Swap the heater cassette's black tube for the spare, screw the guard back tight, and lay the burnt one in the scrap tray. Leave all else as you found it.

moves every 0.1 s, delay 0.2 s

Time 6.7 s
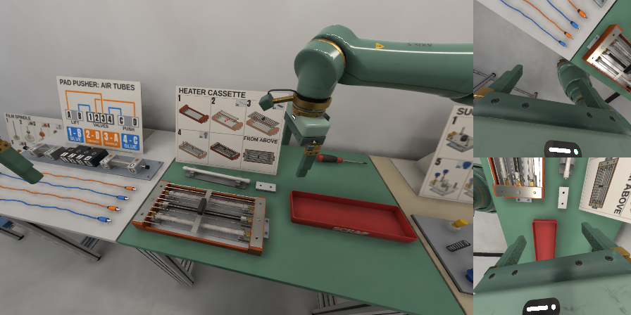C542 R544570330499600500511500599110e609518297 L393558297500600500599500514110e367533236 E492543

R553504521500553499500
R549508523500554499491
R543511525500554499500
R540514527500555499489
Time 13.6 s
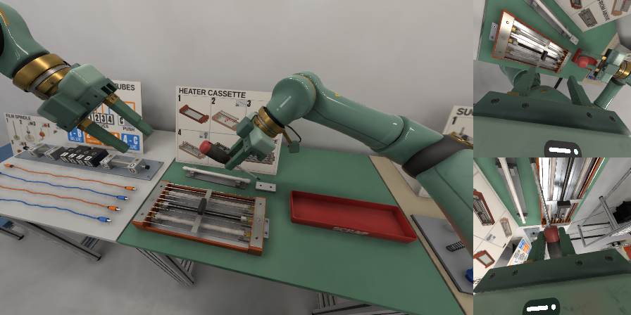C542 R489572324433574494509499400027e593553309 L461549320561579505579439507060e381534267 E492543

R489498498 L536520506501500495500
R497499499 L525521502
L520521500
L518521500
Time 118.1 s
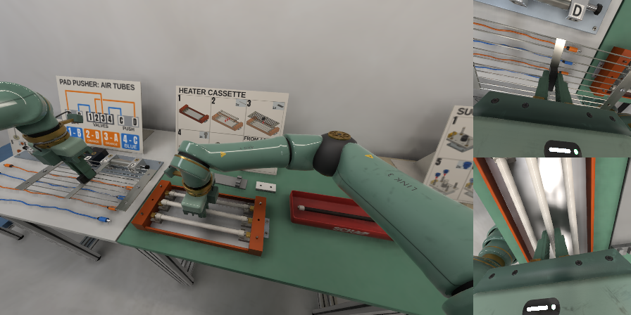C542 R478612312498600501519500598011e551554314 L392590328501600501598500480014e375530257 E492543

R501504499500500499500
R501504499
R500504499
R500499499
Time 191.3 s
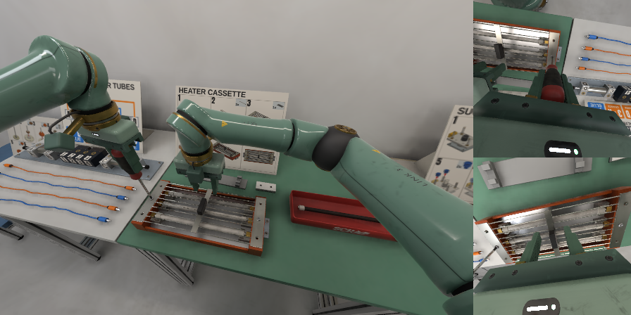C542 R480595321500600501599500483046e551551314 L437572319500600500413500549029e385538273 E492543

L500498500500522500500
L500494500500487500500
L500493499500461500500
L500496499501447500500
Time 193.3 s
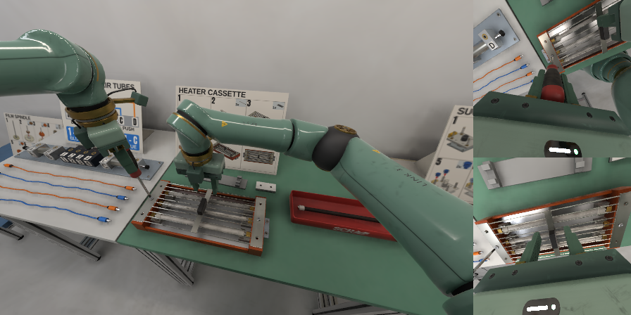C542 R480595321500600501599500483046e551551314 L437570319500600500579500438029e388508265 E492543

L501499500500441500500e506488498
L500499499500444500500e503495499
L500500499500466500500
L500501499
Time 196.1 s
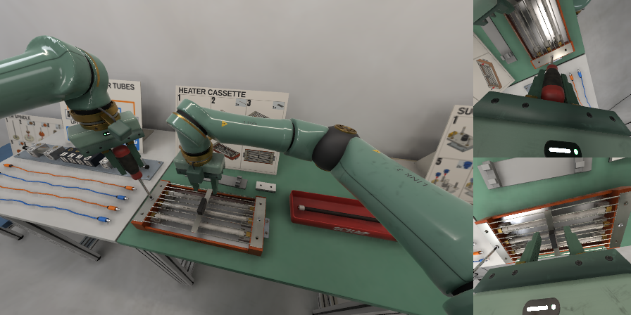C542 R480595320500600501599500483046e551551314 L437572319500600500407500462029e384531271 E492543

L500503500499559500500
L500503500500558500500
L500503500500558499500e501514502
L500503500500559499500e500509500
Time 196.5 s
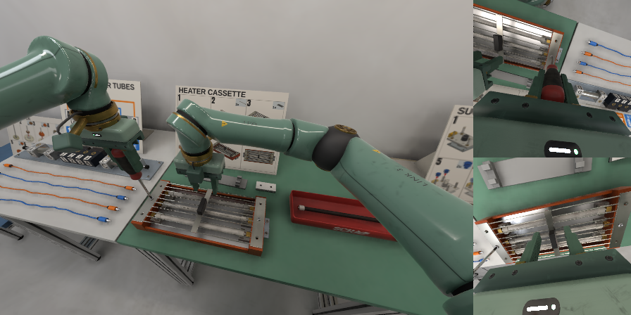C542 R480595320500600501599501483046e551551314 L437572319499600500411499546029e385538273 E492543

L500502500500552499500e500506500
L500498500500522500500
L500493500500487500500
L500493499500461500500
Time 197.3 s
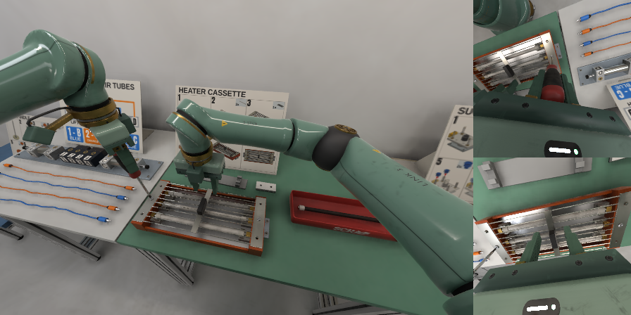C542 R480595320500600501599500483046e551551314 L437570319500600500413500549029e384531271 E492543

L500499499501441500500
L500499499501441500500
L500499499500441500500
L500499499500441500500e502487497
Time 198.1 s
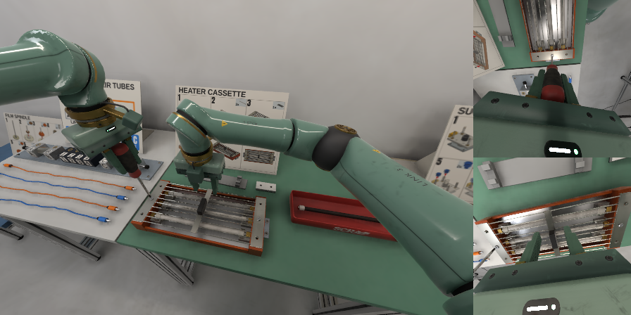C542 R480595320500600501599500483046e551551314 L437570319500600500471500404029e385517268 E492543

L501499499500442500500
L500499499500441500500
L500499499500440500500
L500499499500441500500
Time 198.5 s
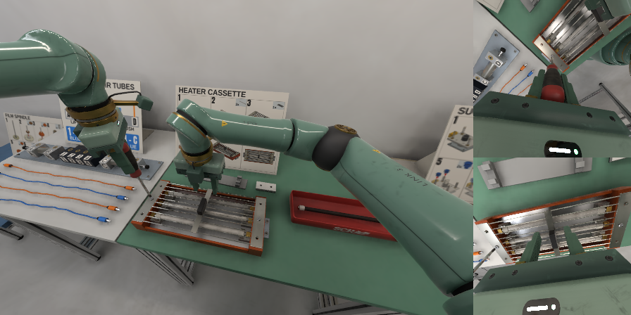C542 R480595320500600501599500483046e551551314 L437570319500600500557500418029e387510266 E492543

L500499500500441500500
L501498500501441500500e505488497
L501499499501445500500e502494498
L500500499500466499500e498503500
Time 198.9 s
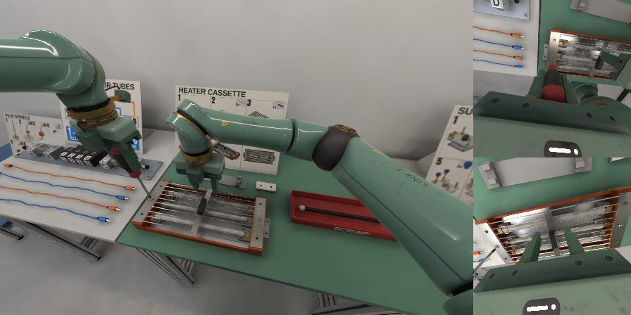C542 R480595320500600501599500483046e551551314 L437570319500600500600500493029e390503265 E492543

L500501499500488499500
L500505500500498500500
L500507499
L500505499
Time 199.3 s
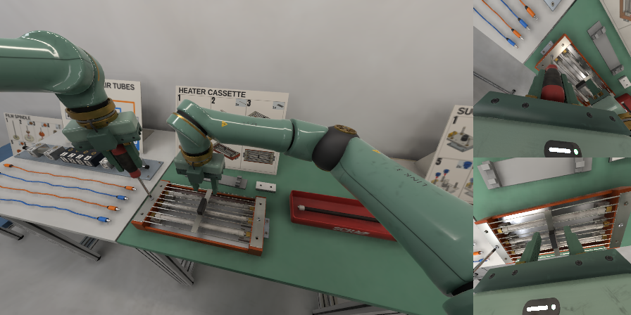C542 R480595320500600501599500483046e551551314 L437572319500600500594500535029e390504265 E492543

hold
hold
L500503500499520500500
L500504500500541500500
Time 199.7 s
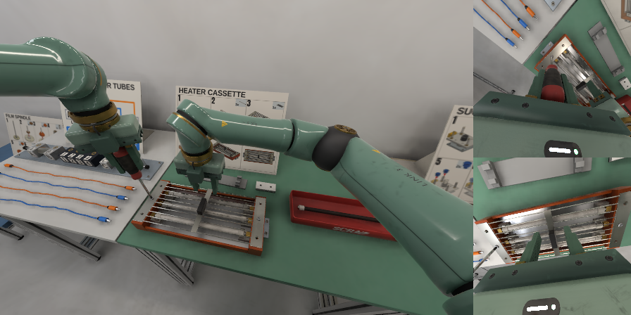C542 R480595321500600501599500483046e551551314 L437572319500600501594500535029e389505265 E492543

L500504499500549500500
L500504499500549500500
L500503500500549500500
L499503500500549500500
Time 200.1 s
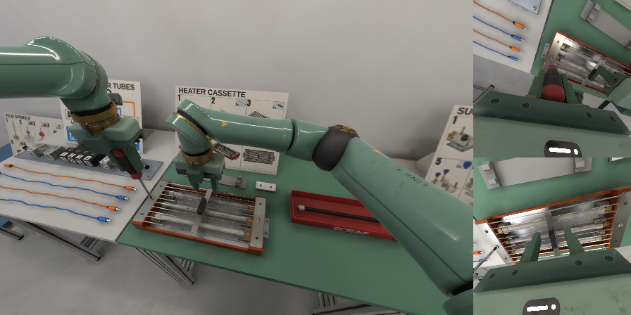C542 R480595321500600501599500483046e551551314 L437572319500600500595500470029e387511267 E492543

L499503500500550500500
L499503500500550500500
L500503500500549500500
L500503500501548500500
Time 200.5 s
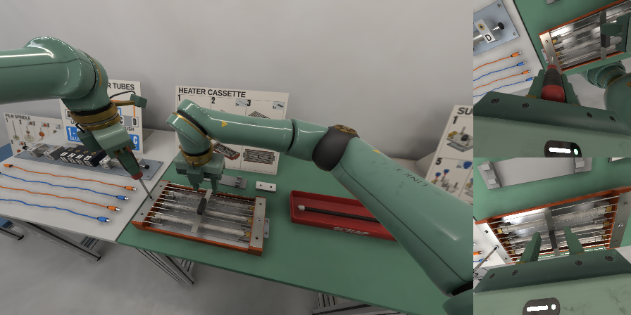C542 R480595321500600501599501483046e551551314 L437572319500600500550500414029e385517268 E492543

L499503499501549500500
L499503500501549500500
L499503500500549500500
L500503500500549500500
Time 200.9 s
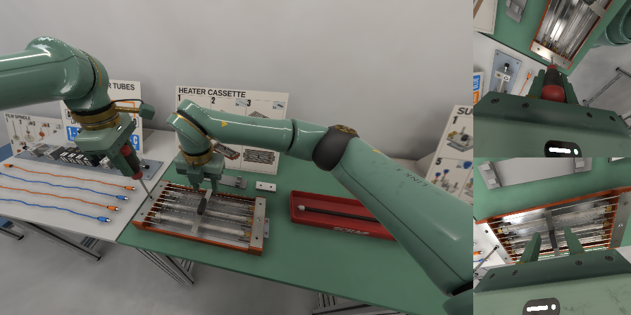C542 R480595321500600501599501483046e551551314 L437572319500600500489500401029e384524269 E492543

L500503500500549500500
L500503500501550500500
L499503500501550500500
L499503500500549499500
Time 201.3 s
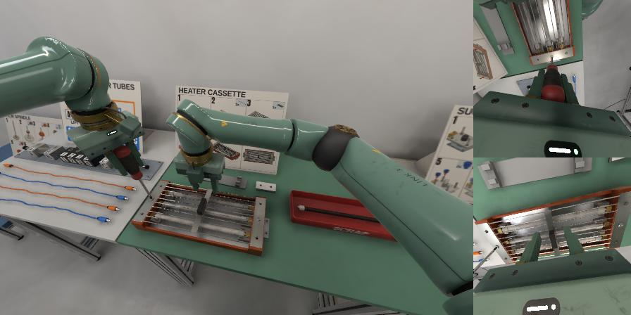C542 R480595321500600501599500483046e551551314 L437572319500600500420499440029e384529271 E492543

L500503500500550500500
L500503500500551500500
L500503500500551500500
L500503500500549499500
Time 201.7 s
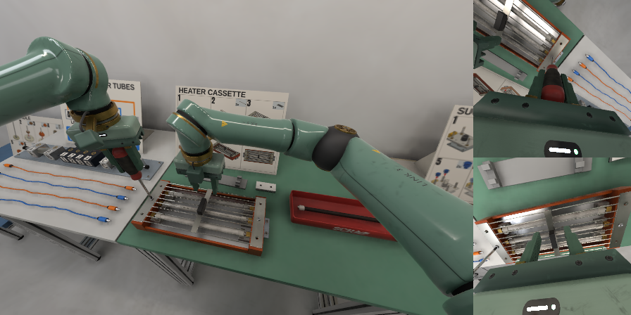C542 R480595321500600501599500483046e551551314 L437572319500600500400500498029e385535272 E492543

L500503500500538499500
L500503500500526500500
L500499500500493500500
hold
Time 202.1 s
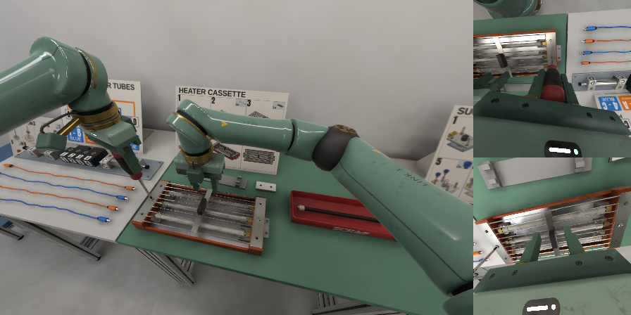C542 R480595321500600501599500483046e551551314 L437572319500600500415500553029e385539273 E492543

hold
hold
hold
R503496500500504503500 L500494499
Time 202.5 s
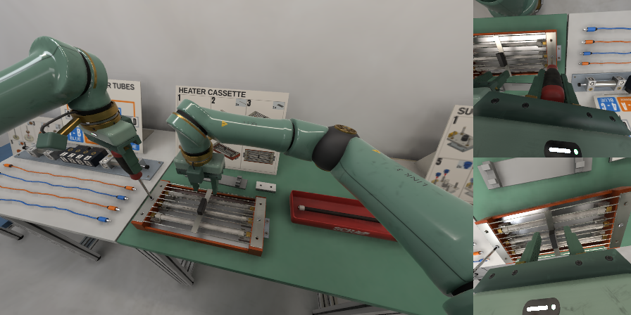C542 R480595320500600501599500483046e551551314 L437572319500600499411500545029e385538273 E492543

R507491501499510506500 L502488499500497500500
R514483502497519511500 L509484500500483497500
R519476503495528517500 L515484500500467494500
R522468504491535521500 L520484501498455491500
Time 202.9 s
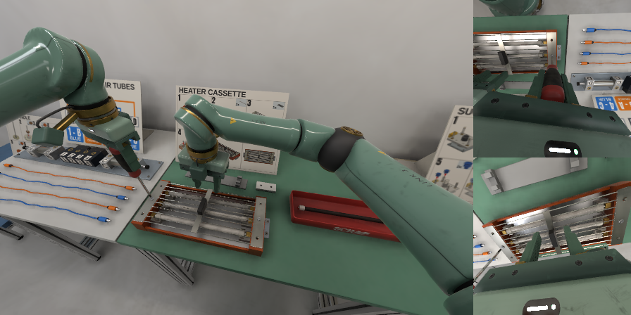C542 R484589321487599499592512462046e558553315 L440567319503600500404503528029e386534273 E492543

R522463505486539523503 L523485501496450490500
R520459505481540524500 L524486501494448490500
R518458504478538523503e519532485 L524488500493447489500
R514461502477533521500 L524491500490448489500
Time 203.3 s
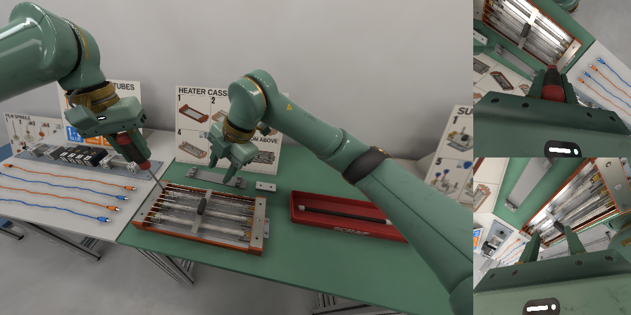C542 R492575323456590496555524420049e575565311 L448562320516599501408515463029e387527273 E492543

R509465501478527518500 L523495501488448489500
R506473501483519513500 L524498501486448488500
R503483501489511508500 L524500501484449488500
R501492500495505504500 L523501500482450488500
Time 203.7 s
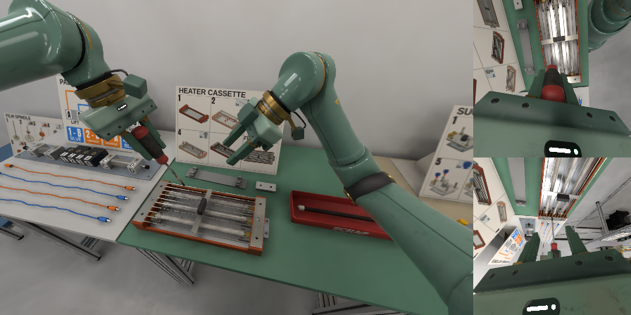C542 R497560324431572495511503401051e577575306 L460560321533594503475512404029e387523272 E492543

R500498499498501502500 L523503500480451488500
L524505501478451487500
L524507501476453487500
L523507500474454487500
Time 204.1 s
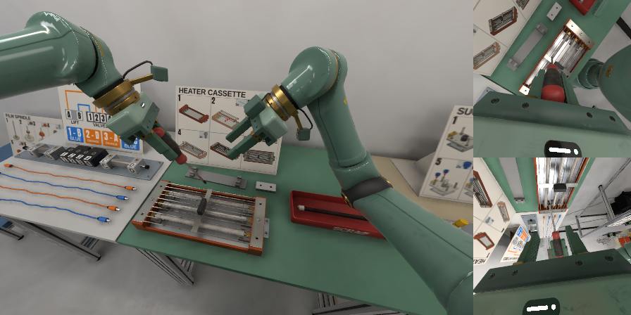C542 R497559324429570494509500400051e576576306 L470562321548588504547479414029e388521273 E492543

R499500500 L523507500472455487500e502495501
R496503499 L523507500471457487500
R492508498 L521507500472461488500
R486513498 L516506500478470491500
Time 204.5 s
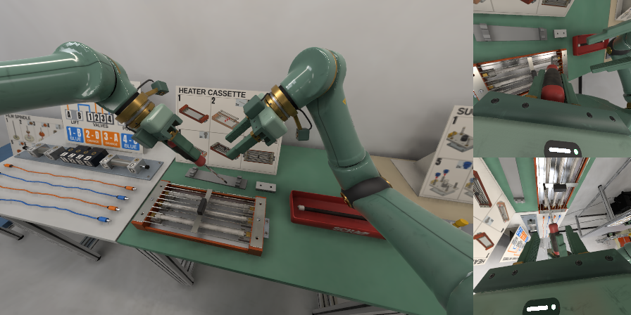C542 R496560324429570494509500400051e576576306 L480565322561579505578442476029e389520274 E492543

R483516498 L510503500485481494500
R482517498 L505501499493492496500
R483517498 L501500499498498499500
R485514498 L500499499500500500500
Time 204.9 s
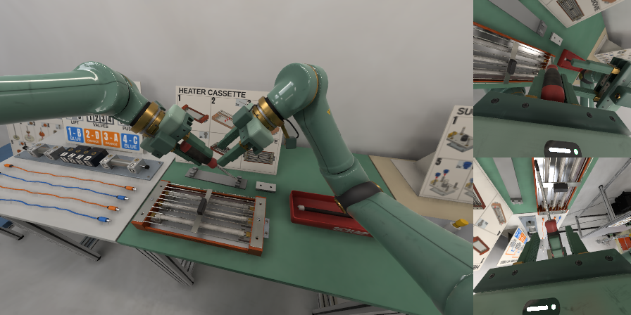C542 R489567324429570494509500400051e572581304 L484567322566575506575434507029e390519274 E492543

R490510498500500500460
R495505499500500500460
R498501499500500500460
R499500499500500500490
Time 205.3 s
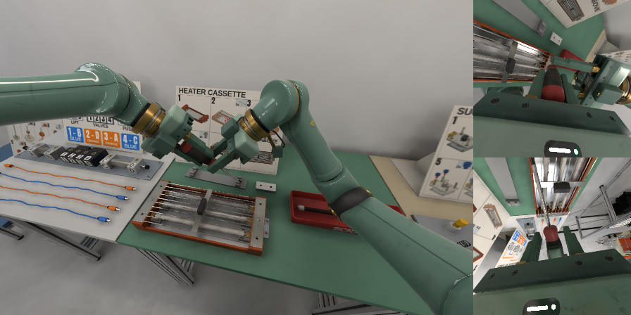C542 R485571323429570494509500400027e569583303 L484566322566575506575434507029e390519274 E492543

R500500499500500500490
R500500499500500500490
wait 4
L500499500500500500527
hold
L500500499
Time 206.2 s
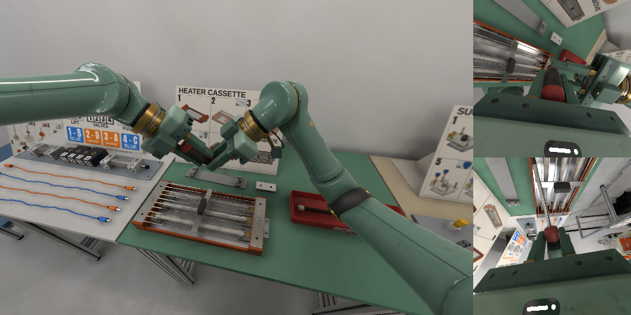C542 R485571323429570494509500400027e569583303 L484566322566575506575434507043e390519275 E492543

hold
hold
hold
L498497499
L493491499
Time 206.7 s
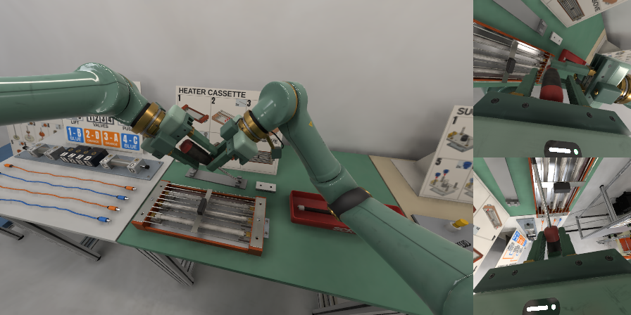C542 R485571323429570494509500400027e569583303 L484566322566575506575434507056e390519274 E492543

L484481498
L474470497
L466463497500500499503
R500499499 L459461498
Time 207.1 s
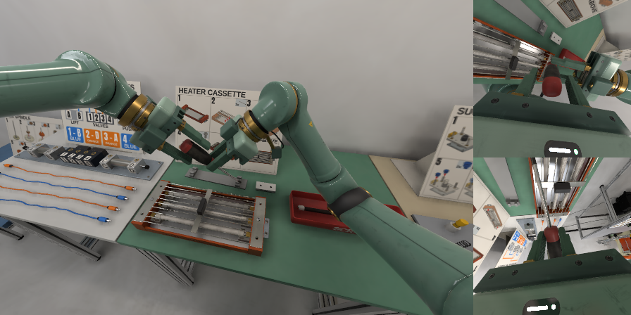C542 R485571323429570494509500400027e569583302 L477559321566575506575434507056e387518270 E492543

R504499500500500499500 L453472503500500500509
R512500501500501497500 L446489510
R525501503500501494500 L445500513500500500509
R541501505499502491500 L447503514
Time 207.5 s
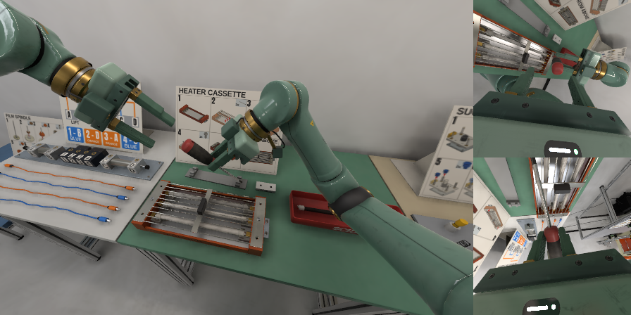C542 R487571324431572494508500400027e571583303 L457548323566575507574433507068e380518261 E492543

R553501506499502488500 L458503511499500501503e494516499
R561502508499503486500 L471503507e498517503
R563502509499503485500 L484502504e499511503
R563502508499503485500
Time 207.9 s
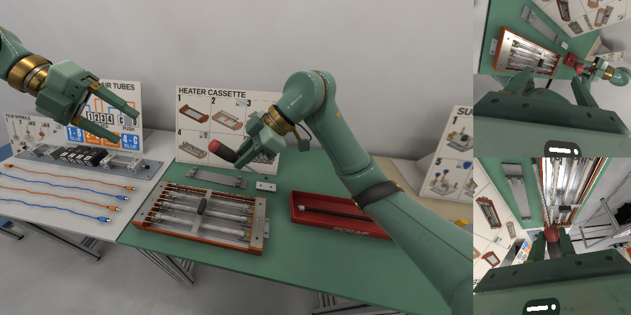C542 R512572327445584496504498400027e587575303 L438548328566575506574434507080e377524258 E492543

R564501508499503485500 L499500500
R565501508499504485500
R564501509499504485500
R564501508500504485500e536467480
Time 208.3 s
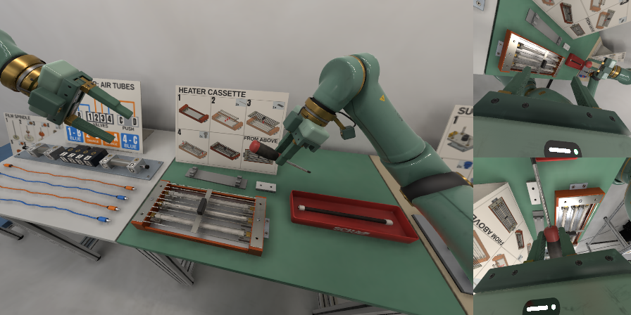C542 R536572331462592498499497400027e606563299 L437548328566575506575434507080e376525259 E492543

R564502511500504486500e532468479
R562503514500503487500
R560507521500503488500
R554512528501503490500
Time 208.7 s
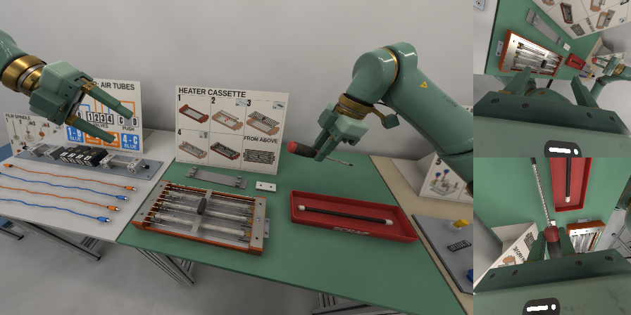C542 R564574336481598499493497400027e620550290 L437549328566575506575434507080e376525259 E492543

R549517534501502493500
R545519538501501495500
R542520541501501495500
R541521541501501495500
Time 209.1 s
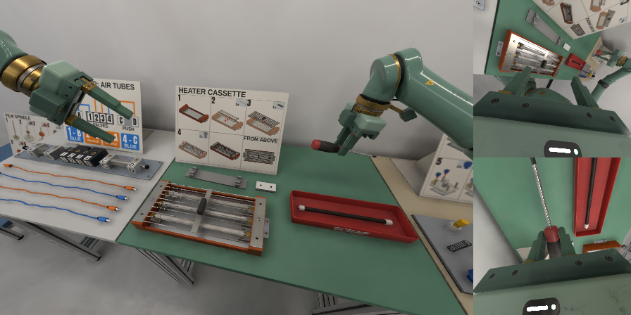C542 R588582352492600499489498401027e621547289 L437549328566575506575434507080e376525259 E492543

R541523541502501495500
R540526539502501496500
R533533532501501496500
R521541521501501497500
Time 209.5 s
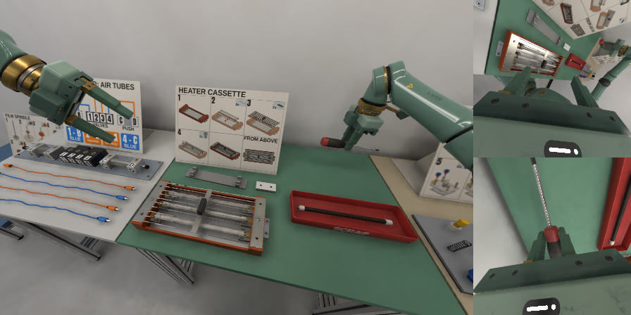C542 R605593369497600499488499401027e613547297 L437549328566575506575434507080e376525259 E492543

R510542512
R503537505
R500529501
R499519500
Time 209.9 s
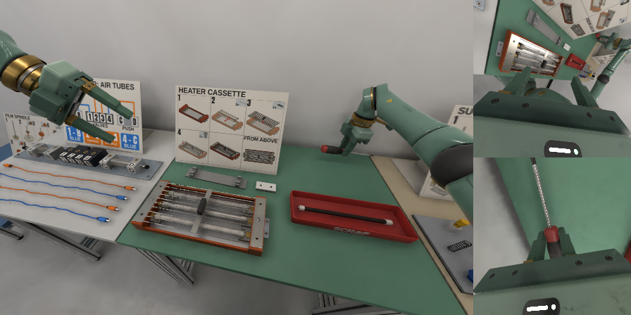C542 R609608373499600500487500401027e606553301 L437549328566575506575434507080e376525259 E492543

R500512499
R500509499
R499506500500500500515
R499502500
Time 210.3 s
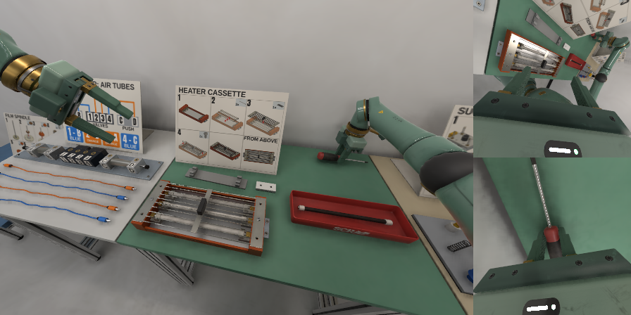C542 R609615374499600500487500401029e605557301 L437549328566575506575434507080e376525259 E492543

hold
hold
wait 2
R500494499
R500486499
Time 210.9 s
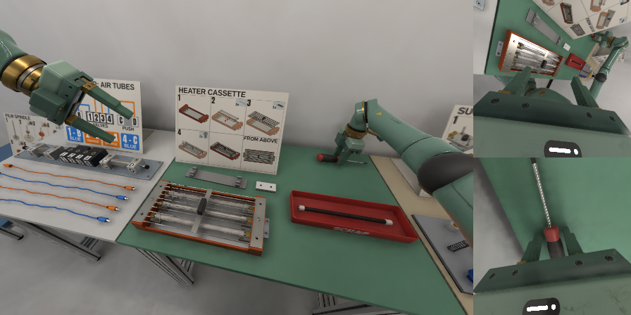C542 R609615374499600500487500401042e605557301 L437549328566575506575434507080e376525259 E492543

R500473499
R501462498500500500514
R500453494
R499449490500500500525
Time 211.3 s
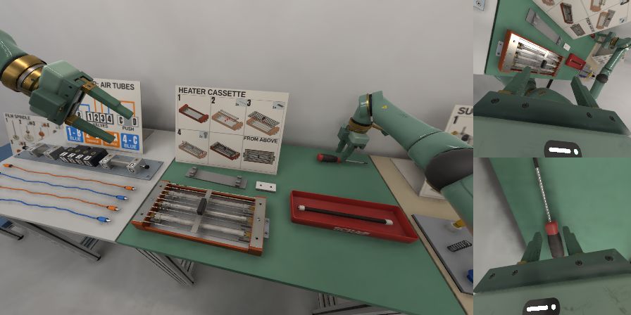C542 R609602373499600500487500401056e607552301 L437549328566575506575434507080e376525259 E492543

R497452486
R497460484500500500506e515477490
R498472487
R499483492
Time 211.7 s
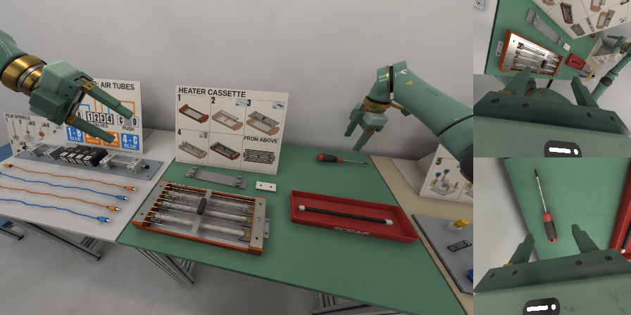C542 R608585368500600501487501401080e614542297 L437549328566575506575434507080e376525259 E492543

R499493496
hold
hold
R500499499
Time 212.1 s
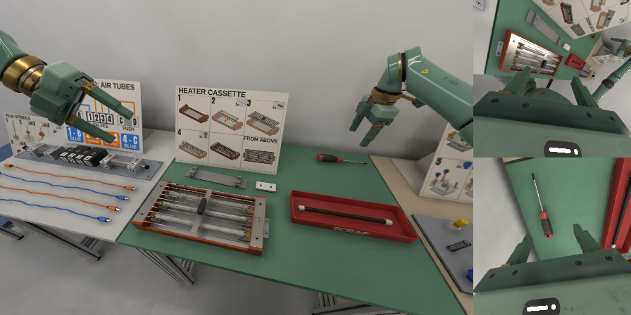C542 R608581366500600501487501401080e616540295 L437549328566575506575434507080e376525259 E492543

hold
hold
hold
hold
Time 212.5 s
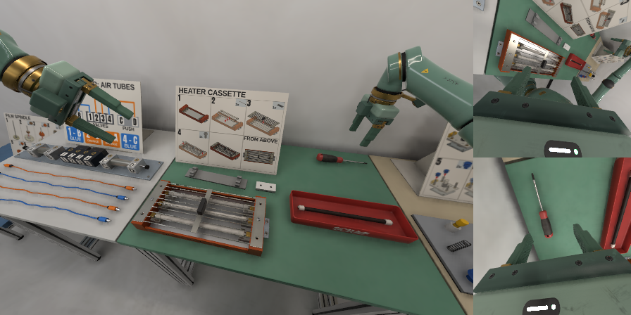C542 R608581366499600501487501401080e616540295 L437549328566575506575434507080e376525259 E492543

hold
hold
